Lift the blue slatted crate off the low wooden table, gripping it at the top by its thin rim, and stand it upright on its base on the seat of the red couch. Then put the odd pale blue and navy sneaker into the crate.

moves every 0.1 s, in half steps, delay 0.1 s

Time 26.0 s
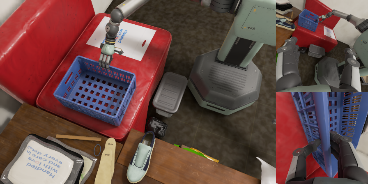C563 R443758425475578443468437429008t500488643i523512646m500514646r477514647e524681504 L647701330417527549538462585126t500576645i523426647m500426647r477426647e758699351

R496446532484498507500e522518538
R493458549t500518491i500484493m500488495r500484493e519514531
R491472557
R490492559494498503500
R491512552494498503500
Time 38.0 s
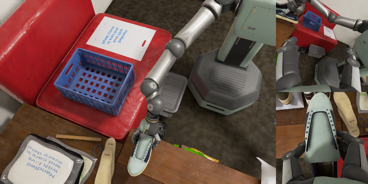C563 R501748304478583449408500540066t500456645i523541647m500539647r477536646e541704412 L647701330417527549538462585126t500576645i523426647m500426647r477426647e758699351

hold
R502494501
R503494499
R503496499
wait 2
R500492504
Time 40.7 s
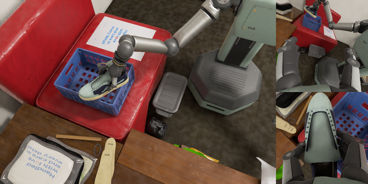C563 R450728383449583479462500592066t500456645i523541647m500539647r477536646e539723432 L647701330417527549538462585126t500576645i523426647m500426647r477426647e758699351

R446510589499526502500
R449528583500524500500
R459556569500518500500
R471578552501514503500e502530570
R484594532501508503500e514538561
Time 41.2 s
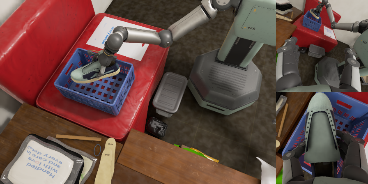C563 R436735405446583490483501599066t500456645i523541647m500539647r477536646e532724449 L647701330417527549538462585126t500576645i523426647m500426647r477426647e757699351

R493602517499504502500
R501602507
R503596502
R504588500502500501500
R504580500
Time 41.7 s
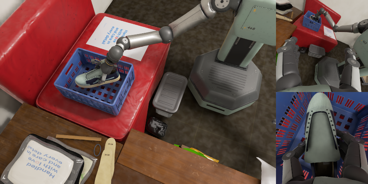C563 R433762410445583492487501599065t500456645i523541647m500539647r477536646e536732462 L647701330417527549538462585126t500576645i523426647m500426647r477426647e757699351

R504564500
R504548500e501502510
R504534500e499498506
R503522499
R503508499
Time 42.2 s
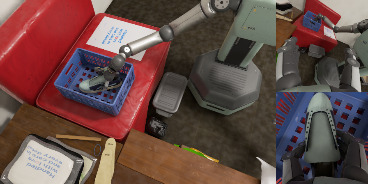C563 R433780410445583493487500599065t500456645i523541647m500539647r477536646e537733465 L647701330417527549538462585126t500576645i523426647m500426647r477426647e757699351

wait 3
Rt500513499i500493499m500493499r500493499
Rt500501500i500500501m500500501r500500501
R503500504t500499500i500501500m500501500r500501500
Ri500501500m500501500r500501500
R501498503t500501500i500501500m500501500r500501500
R502494501t500501500i500501500m500501500r500501500
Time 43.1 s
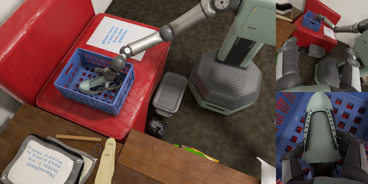C563 R433781410444583493487500599071t500452645i523542647m500541647r477537646e537734465 L647701330417527549538462585126t500576645i523426647m500426647r477426647e757699351

R502494501t500498500i500505500m500505500r500505500
R502490501t500494501i500509500m500510500r500514500
R503476502t500490500i500512500m500513500r500516500
R508462502t500486500i500511500m500512500r500515500e508510491
R512444500t500487500i500510500m500511500r500512500
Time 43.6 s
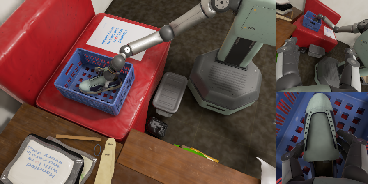C563 R433778410444583493487500599085t500447645i523551647m500550647r477548647e537734465 L647701330417527549538462585126t500576645i523426647m500426647r477426647e757699351

R514428499t500489500i500510500m500511500r500511500
R515410502t500493500i500509500m500509500r500509500
R520400502t500496500
R520396502
R518400501t500499500
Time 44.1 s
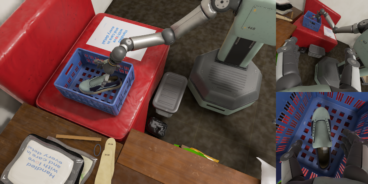C563 R437758410444583493487500599114t500433645i523565647m500564647r477564647e539736460 L647701330417527549538462585126t500576645i523426647m500426647r477426647e757699351

R515406502t500501500r500501500
R515416502t500501500
R512430502
R512442502
R509456500
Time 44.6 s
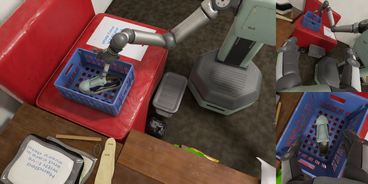C563 R441735411444583493488500599114t500433645i523566647m500565647r477565647e539733449 L647701330417527549538462585126t500576645i523426647m500426647r477426647e757699351

R506464501
R503480502
hold
hold
hold
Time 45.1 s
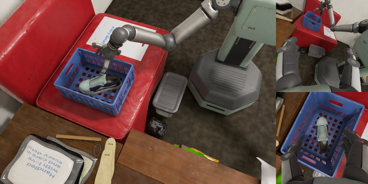C563 R443728411444583493488500599114t500433645i523566647m500565647r477566647e538730446 L647701330417527549538462585126t500576645i523426647m500426647r477426647e757699351

hold
R502498501
hold
hold
hold
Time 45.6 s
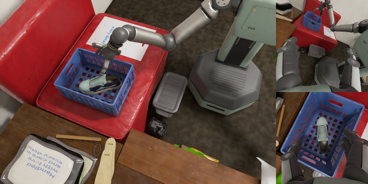C563 R443728411444583493488500599114t500433645i523566647m500565647r477566647e538730446 L647701330417527549538462585126t500576645i523426647m500426647r477426647e757699351

hold
hold
hold
hold
hold
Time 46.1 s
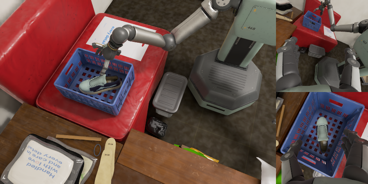C563 R443728411444583493488500599114t500433645i523566647m500565647r477566647e538730446 L647701330417527549538462585126t500576645i523426647m500426647r477426647e757699351

done
